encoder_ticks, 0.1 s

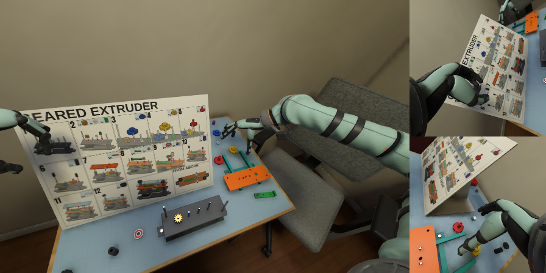R joints 39 92 -21 111 127 -57 4, 507 -294 109, -10 22 -97, 77 63 7, 81, tips 13 -10 103, 18 89 104, 3 90 105. L joints 109 90 -63 130 119 -74 51, 463 160 254, 1 0 -100, -76 65 -1, 28, tips 13 -19 104, 20 -60 106, 5 -60 105. Torso joints 119. Base. Head -21 29. Camera 237 -34 481, 63 -32 -71, -35 -93 11
2487,3091,1806,3314,3494,1394,2093,81,13,-10,103,18,89,104,3,90,105,3291,3073,1328,3526,3406,1202,2630,28,13,-19,104,20,-60,106,5,-60,105,119,0,0,2048,1805,2380

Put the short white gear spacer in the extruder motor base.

2599,3092,1638,3301,3451,1452,2042,81,13,-10,103,18,89,104,3,90,105,3276,3070,1322,3527,3390,1215,2627,28,13,-19,104,20,-60,106,5,-60,105,124,0,0,2048,1805,2380
